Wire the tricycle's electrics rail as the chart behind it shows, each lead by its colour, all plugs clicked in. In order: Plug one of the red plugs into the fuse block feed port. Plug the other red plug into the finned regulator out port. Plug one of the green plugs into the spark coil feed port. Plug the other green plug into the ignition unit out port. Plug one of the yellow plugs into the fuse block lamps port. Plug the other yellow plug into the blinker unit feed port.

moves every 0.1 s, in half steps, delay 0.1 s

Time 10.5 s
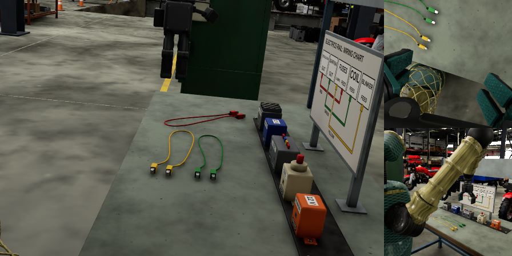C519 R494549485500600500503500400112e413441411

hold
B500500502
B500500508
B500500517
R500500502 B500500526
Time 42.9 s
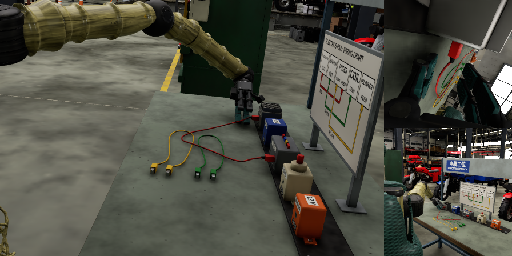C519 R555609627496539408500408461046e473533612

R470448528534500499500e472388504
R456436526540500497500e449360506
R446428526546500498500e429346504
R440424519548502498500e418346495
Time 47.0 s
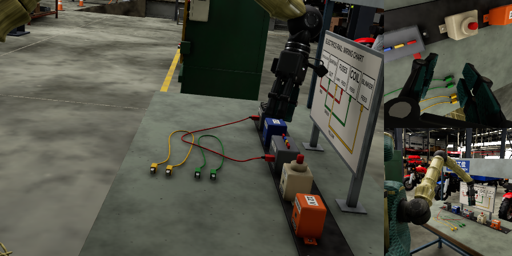C519 R562574518482594471450466420046e467462537

R500500500
hold
hold
hold
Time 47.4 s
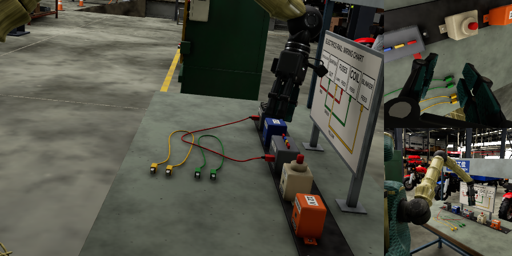C519 R562574518482594471450466420046e467462538

R496500500500502500500
R482504503504508496500
R463508505511518493500
R437516507517532485500
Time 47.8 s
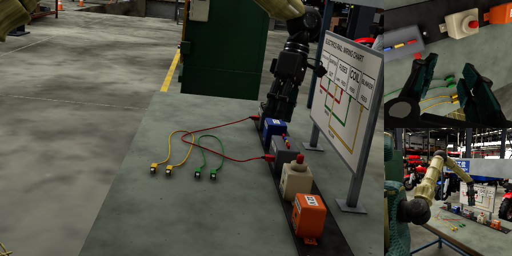C519 R560575519482595473447468421046e466461538

R417526507522544480500
R405534510524552476500
R403538510524554472500
R405540510521554470500
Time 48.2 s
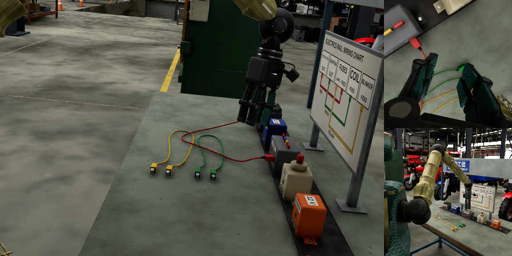C519 R544581521491599492422488438046e455449534

R407544510517554469500
R407548510513554467500
R411552507509552465500
R421554504505544466500
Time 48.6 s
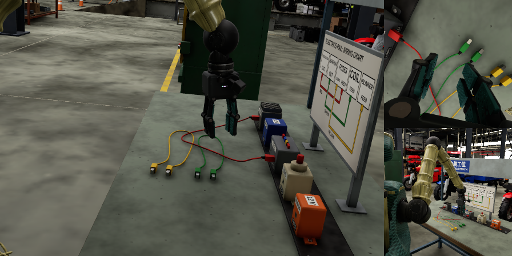C519 R524591523515599504404515475046e443439531

R434556503502536470500
R460548501502524478500e553506418
R484538501501512484500e555518436
R496524504501504490500
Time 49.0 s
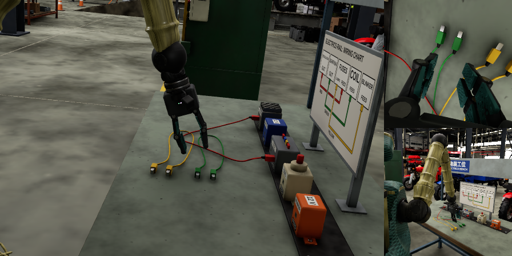C519 R510601523535594499406535501046e448436516

hold
hold
hold
hold
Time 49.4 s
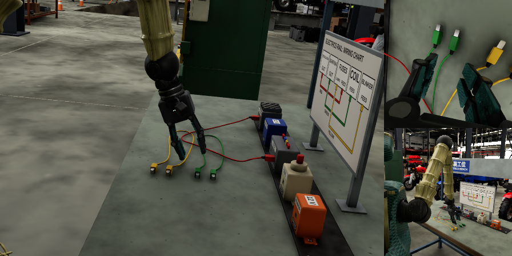C519 R509605524541591498409541504046e452438511

hold
hold
hold
hold
R504510498500500500472
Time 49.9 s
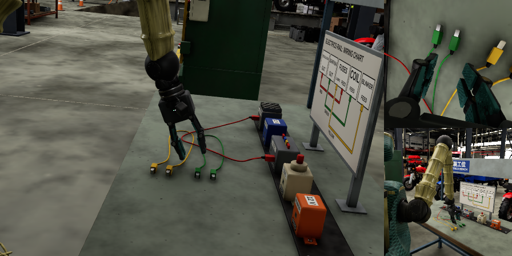C519 R509605524541591498409541504046e452438511

R508520497
R512530495500498502500
R514534495
R510528497
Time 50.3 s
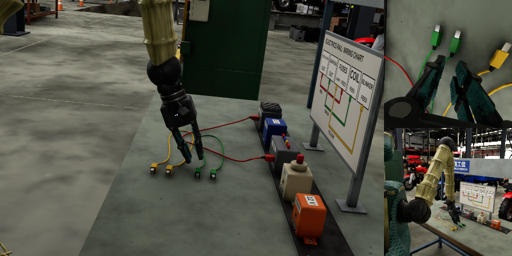C519 R511609523540592499409540503018e457441509

R506518498
R504508500
R502504502
hold
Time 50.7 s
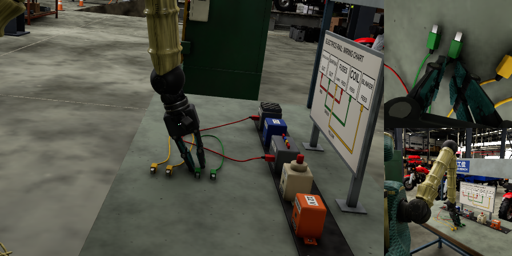C519 R513614522540592499408540503018e463445507

hold
hold
hold
hold
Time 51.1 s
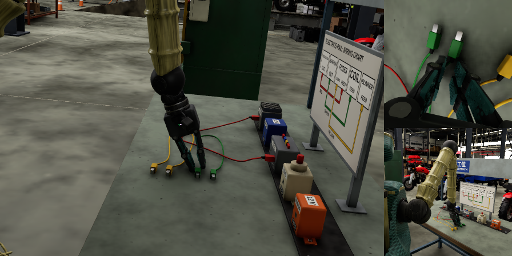C519 R513614523540592499408540503018e463446507

hold
R500502500
hold
R500500500
hold
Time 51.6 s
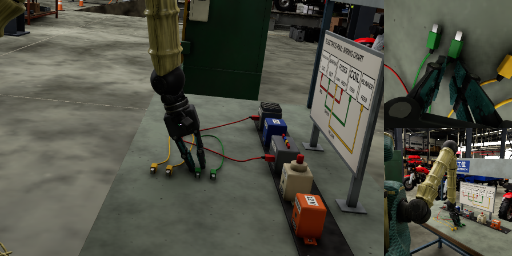C519 R513614523540592499408540503018e463446507

hold
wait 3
R500500500500500500482
hold
hold
